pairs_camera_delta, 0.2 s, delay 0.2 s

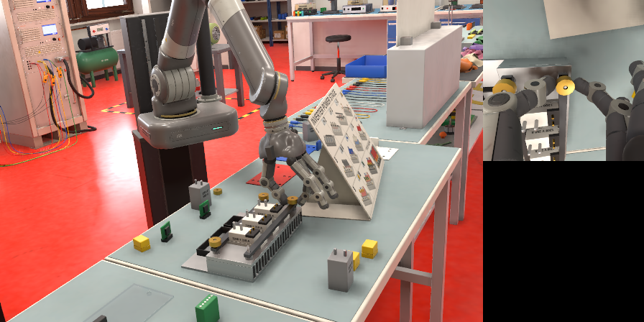R 124 90 1293, 22 94 25, 85 -6 -53, 24, tips 0 -23 174, 30 97 176, 0 24 178, -30 95 176. Base. Camera 606, -8 -94 -34

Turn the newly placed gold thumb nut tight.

position x=+0 y=+0 z=+0 rotation rx=-1.0 ry=-13.1 rz=-5.1 grip=-20 thumb thumb_x=+0 thumb_y=+30 thumb_z=-14 index index_x=+0 index_y=+10 index_z=-6 middle middle_x=+0 middle_y=-48 middle_z=-27 ring ring_x=+0 ring_y=+13 ring_z=-7 | base forward=+0 left=+0 turn_left=+0.0
